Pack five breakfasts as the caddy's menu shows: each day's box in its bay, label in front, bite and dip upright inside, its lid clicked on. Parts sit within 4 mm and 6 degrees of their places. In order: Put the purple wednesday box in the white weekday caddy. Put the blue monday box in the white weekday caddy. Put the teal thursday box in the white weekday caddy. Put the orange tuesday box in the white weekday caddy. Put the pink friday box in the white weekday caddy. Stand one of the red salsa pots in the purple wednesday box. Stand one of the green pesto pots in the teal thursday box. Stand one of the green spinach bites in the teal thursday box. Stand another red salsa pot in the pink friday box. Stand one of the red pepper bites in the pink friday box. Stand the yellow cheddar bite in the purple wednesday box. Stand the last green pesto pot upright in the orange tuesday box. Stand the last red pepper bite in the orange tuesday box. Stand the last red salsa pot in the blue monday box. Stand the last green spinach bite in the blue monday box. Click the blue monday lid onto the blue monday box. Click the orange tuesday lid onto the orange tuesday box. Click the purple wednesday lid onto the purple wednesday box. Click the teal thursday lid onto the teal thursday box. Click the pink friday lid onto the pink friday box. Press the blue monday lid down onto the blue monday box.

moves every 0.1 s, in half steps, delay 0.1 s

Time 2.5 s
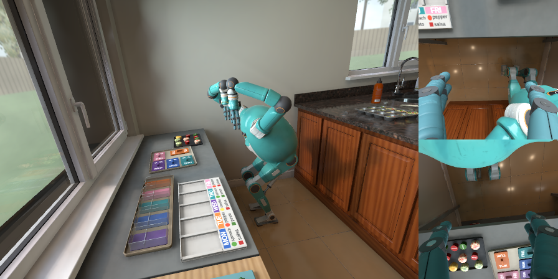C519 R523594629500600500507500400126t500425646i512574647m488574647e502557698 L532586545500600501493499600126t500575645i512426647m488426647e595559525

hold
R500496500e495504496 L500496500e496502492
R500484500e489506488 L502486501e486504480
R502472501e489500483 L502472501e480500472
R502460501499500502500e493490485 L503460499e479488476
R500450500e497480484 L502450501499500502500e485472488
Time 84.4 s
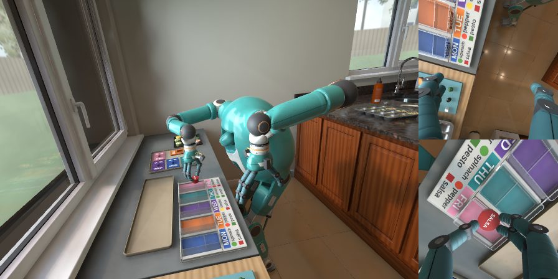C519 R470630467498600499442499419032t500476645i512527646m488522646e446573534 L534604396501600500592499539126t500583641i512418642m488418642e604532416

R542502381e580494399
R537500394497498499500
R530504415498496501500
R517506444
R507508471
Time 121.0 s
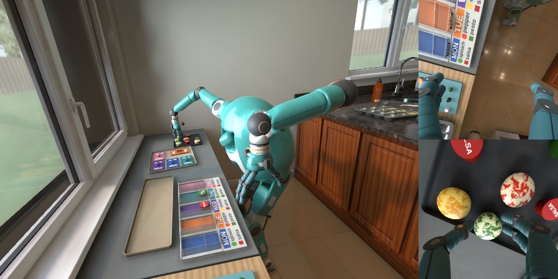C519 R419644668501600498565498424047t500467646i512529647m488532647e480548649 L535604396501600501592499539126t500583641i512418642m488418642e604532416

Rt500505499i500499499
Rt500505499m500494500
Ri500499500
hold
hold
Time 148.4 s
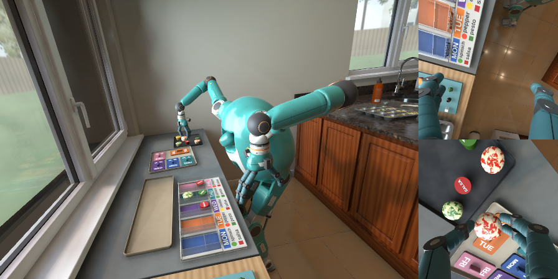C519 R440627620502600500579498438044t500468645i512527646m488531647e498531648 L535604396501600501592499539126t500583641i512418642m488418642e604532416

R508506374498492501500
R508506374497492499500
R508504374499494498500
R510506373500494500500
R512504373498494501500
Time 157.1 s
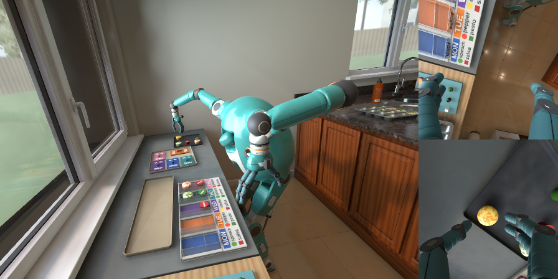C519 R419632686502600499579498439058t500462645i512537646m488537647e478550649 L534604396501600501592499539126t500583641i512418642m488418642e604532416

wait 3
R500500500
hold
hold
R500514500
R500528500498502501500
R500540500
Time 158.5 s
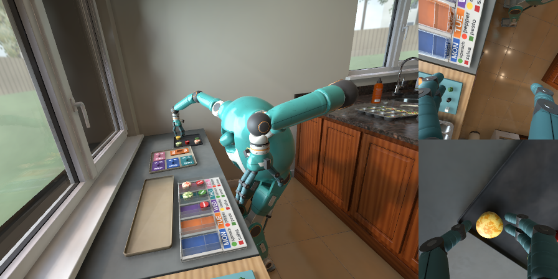C519 R419643686502600499579498439058t500462645i512537646m488537647e474555648 L534604396501600501592499539126t500583641i512418642m488418642e604532416

hold
Rt500504500i500496500m500496500
Rt500505500i500490500m500490500
Rt500505500i500495500m500495500
Rt500505500i500495500m500494500
Rt500501500i500499500m500499500
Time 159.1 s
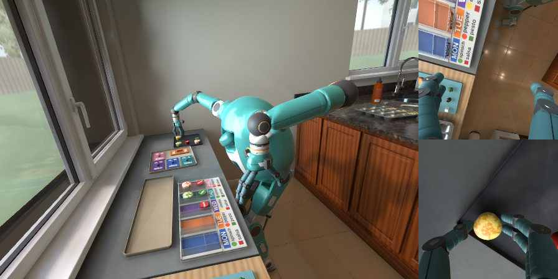C519 R418643686501600499579498439047t500467646i512530647m488532647e475555648 L535604396501600501592499539126t500583641i512418642m488418642e604532416

Rt500503499i500497499m500496499
Rt500504499m500495499
Ri500497500
Ri500498500m500495499
hold
Rt500504500m500494499
R500498500i500499500
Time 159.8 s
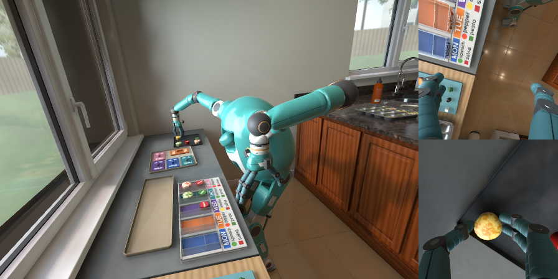C519 R418643686501600499579498439044t500468645i512527646m488531647e475555648 L534604396501600501592499539126t500583641i512418642m488418642e604532416

R500488500
R500472500499500498500
R502446499
R501430493
R508434459500498500500
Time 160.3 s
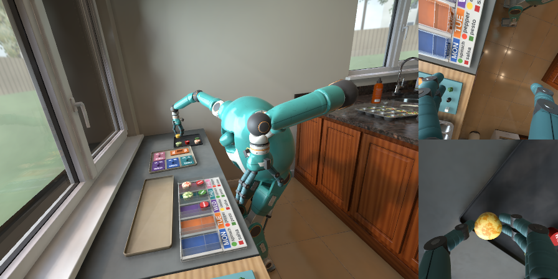C519 R419635686502600498579497439044t500468646i512527646m488531647e477550649 L534604396501600501592499539126t500583641i512418642m488418642e604532416

R516450421
R521472393500496500500e548434494
R523490378500496500500e537444490
R527502372499496498500
R526502371499496498500
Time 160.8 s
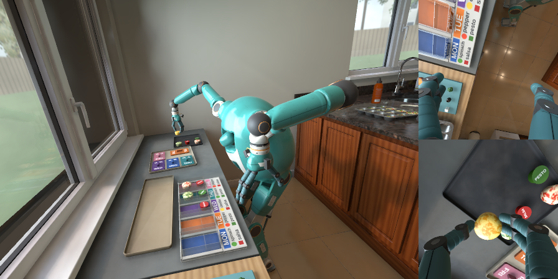C519 R423626661502600499580498441044t500468646i512527646m488530647e489535647 L535604396501600501592499539126t500583641i512418642m488418642e604532416

R527504372499494498500
R525504373
R525502373497496499500
R525502373499496498500
R525504373499496498500
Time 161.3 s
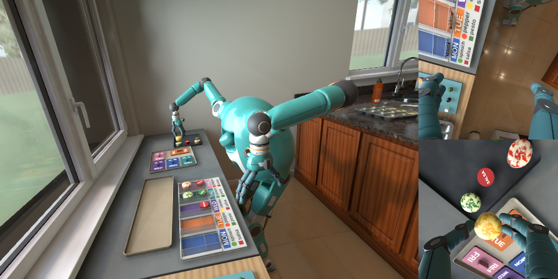C519 R429627625502600499583498444044t500468646i512527646m488530647e490532646 L534604396501600501592499539126t500583641i512418642m488418642e604532416

R526504375500496500500
R526502375500496500500
R524502376497496499500
R522502377497496499500
R521502375500496500500
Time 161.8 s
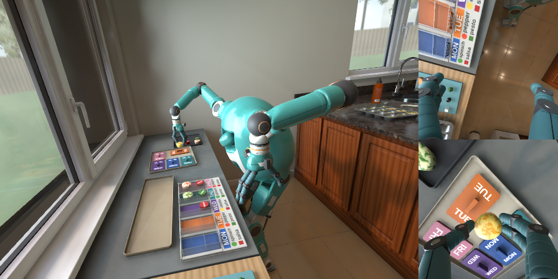C519 R436628590502600499585497448044t500468646i512527646m488530647e476547646 L535604396501600501592499539126t500583641i512418642m488418642e604532416

R523502374500496500500e399612459
R523502374e398604436
R523502374498496501500e401592410
R523504374e409580392
R521502373498496501500e419562376
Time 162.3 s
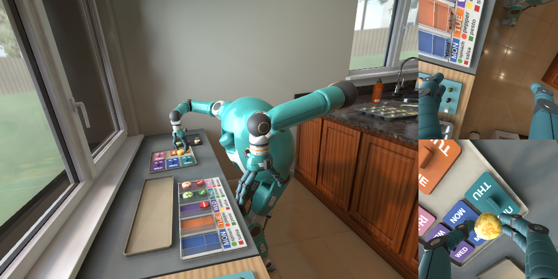C519 R442628555502600499587498452044t500468646i512527646m488530647e449574627 L534603396500600500592500539126t500583641i512418642m488418642e604532416

R524506371499496498500 L500504500500500500500
R524502371499496498500
R525502373499494498500
R525502373
R524502371498496501500e481490368
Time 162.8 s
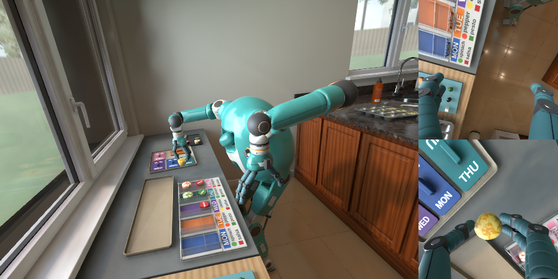C519 R448629520503600499589497455044t500468646i512527646m488530647e435584590 L534604396500600500592499539126t500583641i512418642m488418642e604532416

R524502371498496501500e492478372
R523500378497496499500e504488380
R519502400497496499500
R516502421498496501500
R511500441
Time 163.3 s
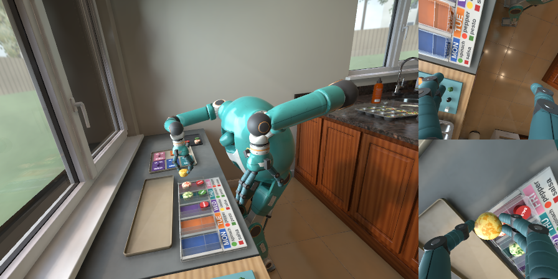C519 R454630489503600499591497458044t500468646i512527646m488530647e435581560 L534604396500600500592499539126t500583641i512418642m488418642e604532416

R507500457
R503500477
R501500493
hold
hold
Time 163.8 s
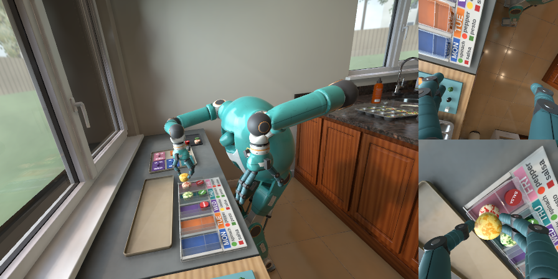C519 R455630481502600499591497459044t500468646i512527646m488530647e437581554 L534604396500600500592500539126t500583641i512418642m488418642e604532416

hold
B500503500
B501508500
B503514501
B504520501
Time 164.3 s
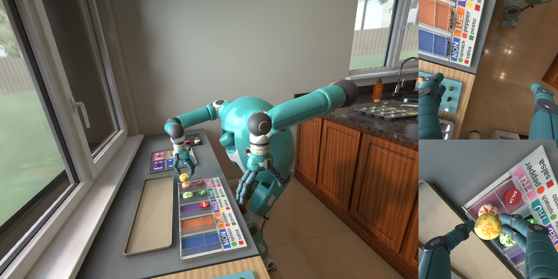C519 R456630479502600498591497459044t500468646i512527646m488530647e437581551 L535604394500600500592500539126t500583641i512418642m488418642e605532413

B505525501
B506529501
B506532501
B506534501
B506535501
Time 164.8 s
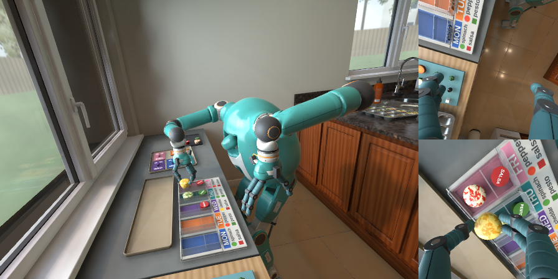C519 R458630463502600498591497459044t500468646i512527646m488530647e440581534 L538604378500600500592500539126t500583641i512418642m488418642e608532397

B506535501
B506534501
B506532501
B506528501
B505524501
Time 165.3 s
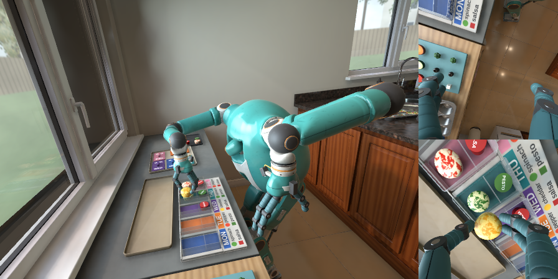C519 R462630444502600499591497460044t500468646i512527646m488530647e443581516 L542604360500600500592500540126t500583641i512418642m488418642e612532379

B503519501
B502514501
B502509500
hold
hold
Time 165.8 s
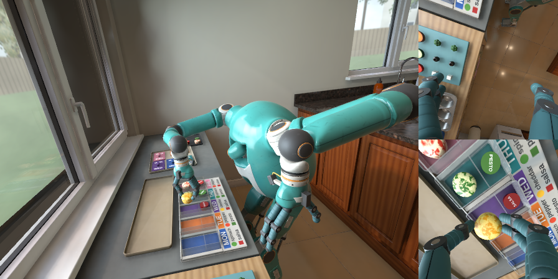C519 R464630435502600499592497460044t500468646i512527646m488530647e444581508 L544604351500600500592500540126t500583641i512418642m488418642e613532372

hold
hold
hold
hold
hold
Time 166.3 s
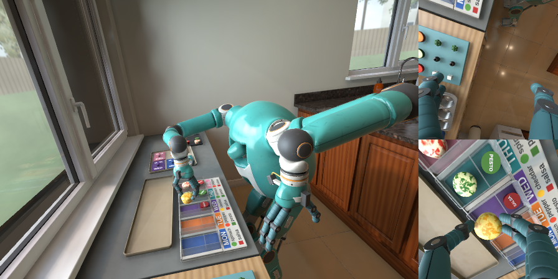C519 R464630436502600499592497460044t500468646i512527646m488530647e444581509 L543604351500600500592500540126t500583641i512418642m488418642e613532372

R502506499
R501512497
R501514497500498500500
R501510497
R501506497
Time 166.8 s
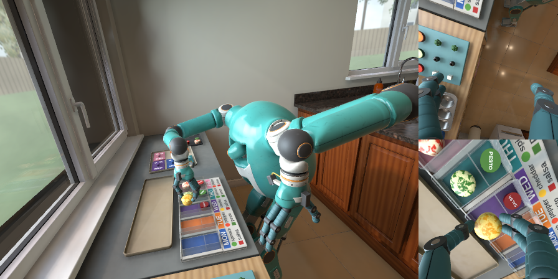C519 R464632435502600499592497461044t500468646i512527646m488530647e445583508 L543604351500600500592500540126t500583641i512418642m488418642e613532372

hold
R500502500t500505499i500499500m500495500
hold
hold
hold
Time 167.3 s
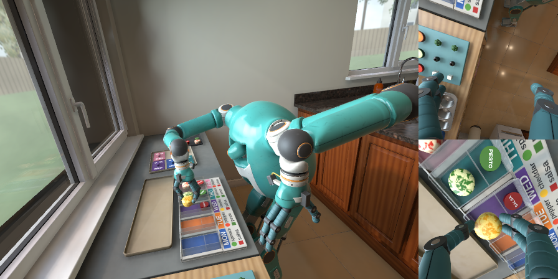C519 R464633435502600499592497461043t500469646i512527646m488531647e445583508 L543604351500600500592500540126t500583641i512418642m488418642e613532372

hold
R502512499
R504524498
R504530500502500499500
R502530499
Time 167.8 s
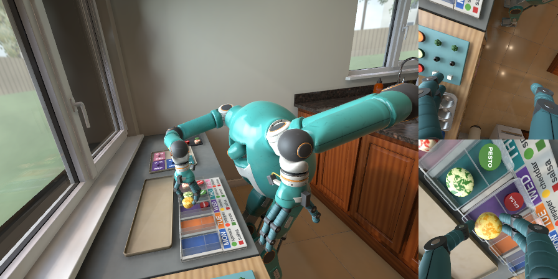C519 R464636435502600499592497461043t500469646i512527646m488531648e445585508 L543604351500600500592500540126t500583641i512418642m488418642e613532372

R502526499
R500520500501500502500
R500512500
hold
hold
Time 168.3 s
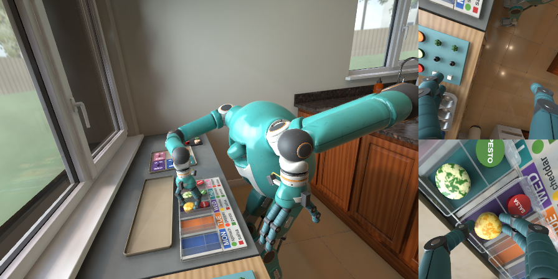C519 R465642435502600500592498461043t500469646i512527646m488531648e446588508 L543604351500600500592500540126t500583641i512418642m488418642e613532372

hold
Rt500502499m500497499
Rt500499500i500499500m500499500
Rt500498500i500502500m500502500
Rt500497500i500503500m500503500
Ri500504500m500503500
Rt500499500i500504500
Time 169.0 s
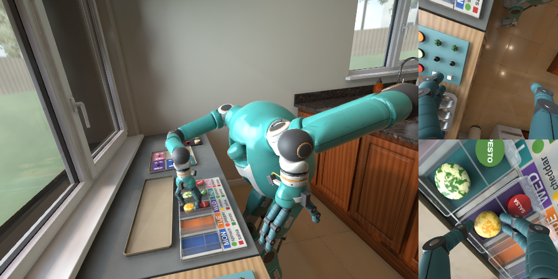C519 R465642435502600500592498461049t500465645i512530646m488534648e446587508 L543604351500600500592500540126t500583641i512418642m488418642e613532372

Ri500503500m500500499
Rt500501500
Ri500502500
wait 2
R500486500
R500470500
R499444503
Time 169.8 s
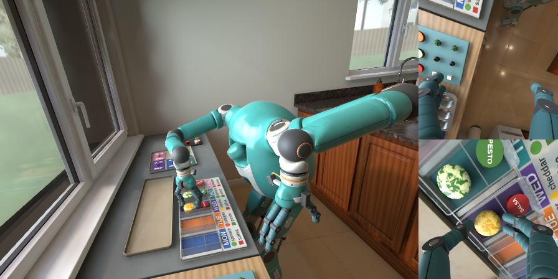C519 R465639435502600500592498461050t500466645i512533646m488533647e446586508 L543604351500600500592500540126t500583641i512418642m488418642e613532372

R498426512499502498500t500501500m500499500
R492434547499510498500t500504499i500497500m500497499
R481458588500520500500t500501500i500500501m500499500
R475486615500526500500t500503500i500497500m500497500
R474504628500528500500t500499500i500500501m500500501e486500630
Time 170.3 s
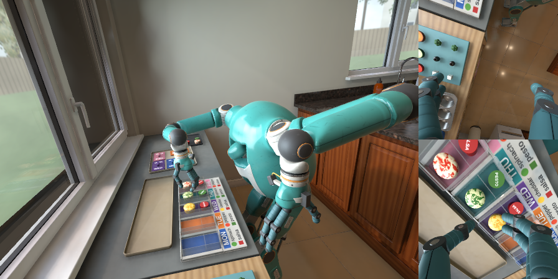C519 R461625451502600498586497449047t500468645i512532647m488532646e441581524 L543604351500600500592500540126t500583641i512418642m488418642e613532372

R474510633502530499500t500499500i500499500
R474510633502530499500i500501500m500501500
R475512630502528499500
R473512631502528499500
R473512631502530499500
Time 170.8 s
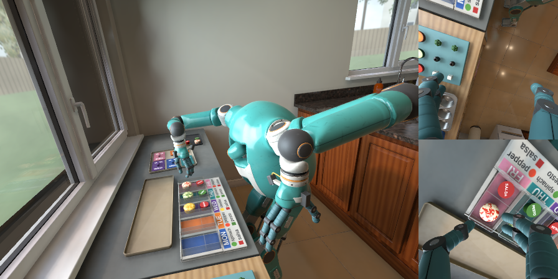C519 R454628488502600498568497427047t500467645i512532647m488532647e446579563 L543604351500600500592500540126t500583641i512418642m488418642e613532372

R476510632502530499500
R478508631500530500500
R480508632500530500500e598416613
R485508633503530501500e608394595
R489506633502530499500e612386569
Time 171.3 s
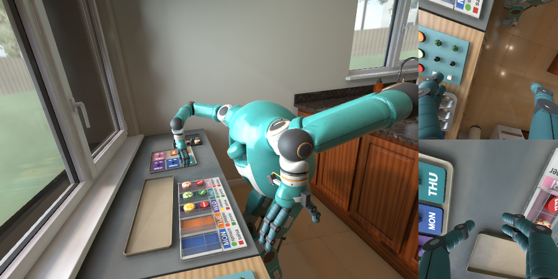C519 R449630525501600497545497411048t500467645i512532647m488532647e470559597 L543604351500600500592500540126t500583641i512418642m488418642e613532372

R496506632502530499500
R495500635501532502500
R501506634500532500500
R503500634500530500500
R506500632500530500500e568442491
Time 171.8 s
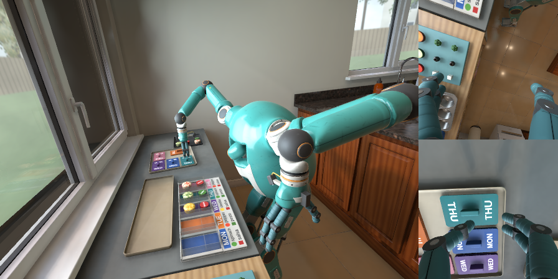C519 R449632562501600497517497402048t500467645i512532647m488532647e497530601 L544604351500600500592500540126t500583641i512418642m488418642e613532372

R509500633500532500500e556462494
R511500632500530500500e546474496
R511500632502530499500
R511500632502530499500
R512500634500530500500
